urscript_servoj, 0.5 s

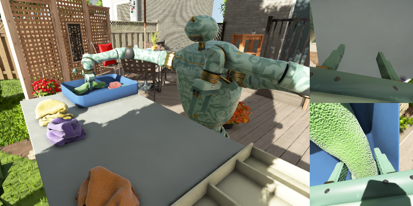R joints 128 63 -123 58 -123 95 -34, 573 -648 832, 0 -35 -94, 3 -94 35, 55. L joints 128 66 -87 128 139 -109 11, 462 244 941, 18 -13 -98, 98 4 17, 70. Torso joints 151. Base. Camera 975 620 1232, -58 -72 -39, -78 62 1
servoj([2.2261, 1.0937, -2.1494, 1.0196, -2.1509, 1.6508, -0.6000]) # right
rq_move(128) # right
servoj([2.2323, 1.1438, -1.5153, 2.2354, 2.4215, -1.9082, 0.1886]) # left
rq_move(92) # left
set_torso([0.151])
set_base([0.000, 0.000, 0.0000])

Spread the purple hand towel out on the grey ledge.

servoj([2.2987, 1.0986, -2.1663, 1.0696, -2.1894, 1.7260, -0.6098]) # right
rq_move(121) # right
set_base([0.000, 0.000, -0.0001])
